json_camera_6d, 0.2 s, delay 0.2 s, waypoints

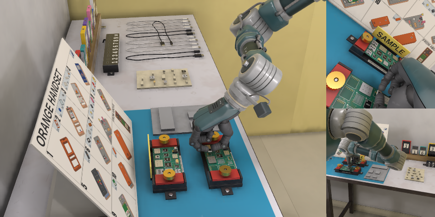R 109 103 921, 1 84 54, -100 4 -4, 0, tips 17 35 106, 19 55 108, 6 43 71, -10 40 63, -21 40 57. Base. Camera 616, -2 -84 -54
{"arm": {"position": [0.109, 0.103, 0.921], "rotation": [0.056, 0.535, -0.843, -0.998, 0.039, -0.042], "gripper": 0.000, "thumb": [0.017, 0.035, 0.106], "index": [0.019, 0.055, 0.108], "middle": [0.006, 0.043, 0.071], "ring": [-0.010, 0.040, 0.063], "little": [-0.021, 0.040, 0.057]}, "base": [0.000, 0.000, 0.000]}

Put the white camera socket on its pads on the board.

{"arm": {"position": [0.108, 0.111, 0.926], "rotation": [0.056, 0.535, -0.843, -0.998, 0.039, -0.042], "gripper": 0.000, "thumb": [0.018, 0.036, 0.106], "index": [0.019, 0.055, 0.107], "middle": [0.006, 0.043, 0.070], "ring": [-0.010, 0.040, 0.063], "little": [-0.021, 0.039, 0.058]}, "base": [0.000, 0.000, 0.001]}
